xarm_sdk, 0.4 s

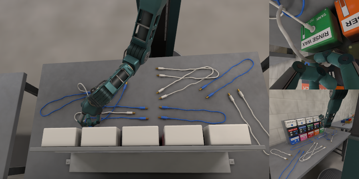R 535 -376 920, 56 -43 -70, 82 38 43, 15, tips 0 29 106, 8 5 145, -8 4 145. Base. Camera 684 -52 1799, -33 -10 -94, 2 99 -11
arm.set_servo_cartesian([535.5, -375.6, 919.8, 148.8, 34.6, 95.6])
arm.set_gripper_position(86)
arm.move_thumb(0.0, 29.5, 106.4)
arm.move_index(7.8, 4.5, 145.4)
arm.move_middle(-7.6, 4.4, 144.8)
base.move(0.0, 0.0, 0.0)

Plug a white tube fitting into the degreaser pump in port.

arm.set_servo_cartesian([531.7, -374.9, 921.7, 148.8, 34.6, 95.6])
arm.move_thumb(0.0, 29.3, 106.4)
arm.move_index(12.9, 7.0, 149.9)
arm.move_middle(-13.6, 7.4, 150.8)
